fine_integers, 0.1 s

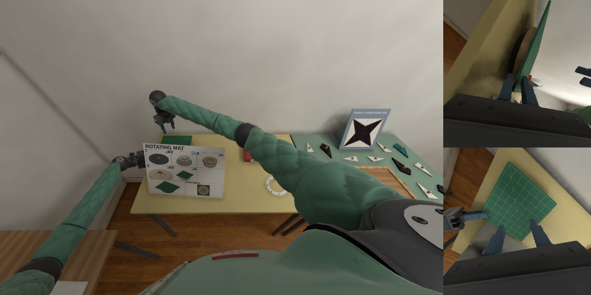R 898 128 196, 0 0 -100, 58 -82 0, 52. L 827 238 44, 35 -87 -36, 14 -33 93, 18. Base. Head -14 48. Camera 143 -15 814, 64 -17 -75, -25 -97 1
89766,12807,19559,29909,9518,-32,5168,82746,23834,4411,19114,3709,2514,1785,0,0,0,-2500,8384

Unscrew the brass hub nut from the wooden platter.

89745,12843,19582,29901,9545,-27,5168,82590,23825,5495,17973,3544,2586,1285,-1,-2,-5,-2494,8381
